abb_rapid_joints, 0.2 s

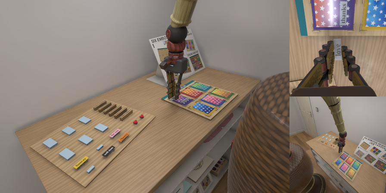R joints 21 26 51 79 2 25 68, 536 -186 75, 0 1 -100, -100 0 0, 16. Torso joints 410. Base. Camera 119 435 489, 61 -62 -49, -73 -68 -5
MoveAbsJ [20.6,26.0,50.7,78.7,1.5,24.8,67.9], vmax, fine, tool0;
g_MoveTo 15.7;
Set_torso [410.3];
Set_base [0.0,0.0,0.0];

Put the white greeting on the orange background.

MoveAbsJ [25.5,28.4,49.1,75.9,0.8,26.5,64.8], vmax, fine, tool0;
g_MoveTo 11.9;
